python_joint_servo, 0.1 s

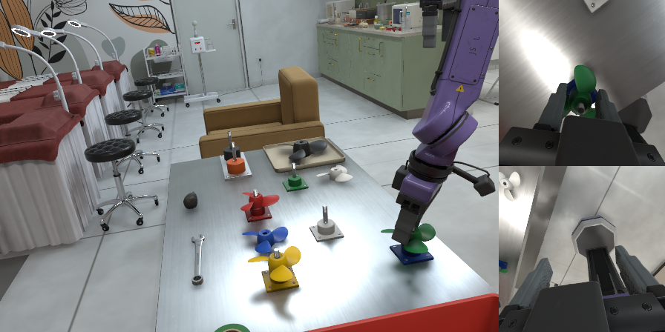R joints 142 0 67 78 113 104 -148, 417 78 1188, 0 0 -100, 0 -100 0, 94. L joints 161 21 -57 132 65 -23 -101, 272 518 912, 26 4 -97, 15 -99 0, 44. Torso joints 758. Camera -35 1147 1337, 70 -61 -37, -69 -72 -12
right.servo_j([2.478, -0.001, 1.173, 1.355, 1.966, 1.817, -2.584])
right.gripper.move(0.094)
left.servo_j([2.812, 0.361, -0.999, 2.312, 1.130, -0.397, -1.759])
left.gripper.move(0.044)
torso.move(0.758)

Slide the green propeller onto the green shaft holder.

right.servo_j([2.478, -0.002, 1.173, 1.355, 1.966, 1.817, -2.584])
left.servo_j([2.808, 0.364, -0.998, 2.312, 1.142, -0.397, -1.772])
